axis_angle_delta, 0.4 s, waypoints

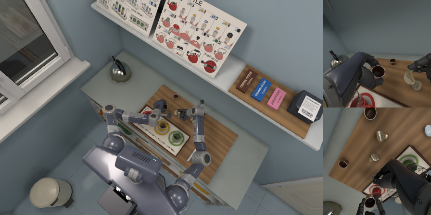R 608 102 972, 0 89 -46, 0 -46 -89, 0, tips 14 42 125, 16 54 126, 6 45 63, -10 43 56, -22 42 51. L 562 205 978, 46 -12 -88, -72 -62 -30, 31, tips 14 -22 124, 23 -68 126, 6 -68 125, -10 -43 56, -22 -41 51. Base. Camera -9 -112 2347, 36 22 -91, 61 -79 5

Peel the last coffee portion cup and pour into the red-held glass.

right position: -0.6 -0.5 -9.4; rotation: -1.00 0.00 -0.02 17.0; gripper: 0.0; thumb: 0.5 3.2 -1.5; index: 0.6 -3.3 -1.7; middle: 0.0 0.0 0.0; ring: 0.0 0.0 0.0; little: 0.1 -0.1 0.0
left position: -5.8 6.2 -0.8; rotation: 0.92 0.25 -0.31 26.0; gripper: 1.7; thumb: 0.3 -2.4 -0.6; index: -0.1 1.2 -0.3; middle: 0.0 1.1 -0.4; ring: 0.0 0.0 0.0; little: 0.0 0.0 0.0
base: 0.0 0.0 0.0
